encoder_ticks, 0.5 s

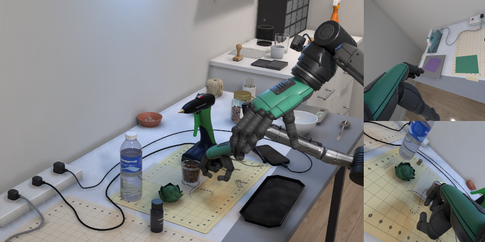R joints -8 37 41 107 29 -74 22, 391 -607 49, 2 -3 -100, 74 -68 3, 7, tips 17 32 106, 18 63 108, 7 43 74, -10 40 66, -21 39 60. L joints 128 11 -79 88 -100 98 -105, 492 -71 412, 0 0 -100, -100 0 0, 96, tips 15 12 123, 21 -106 124, 4 -106 125, -13 -107 122, -28 -104 102. Torso joints 194. Camera 896 776 831, -26 -89 -38, -96 26 3
1952,2470,2514,3261,2374,1210,2294,7,17,32,106,18,63,108,7,43,74,-10,40,66,-21,39,60,3503,2177,1145,3044,909,3164,849,96,15,12,123,21,-106,124,4,-106,125,-13,-107,122,-28,-104,102,194

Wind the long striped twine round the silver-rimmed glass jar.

1951,2449,2492,3225,2357,1259,2289,7,17,32,106,17,64,108,7,44,74,-10,41,65,-21,39,59,3503,2177,1145,3044,908,3164,849,96,15,12,123,21,-106,124,4,-106,125,-13,-107,122,-28,-104,102,194
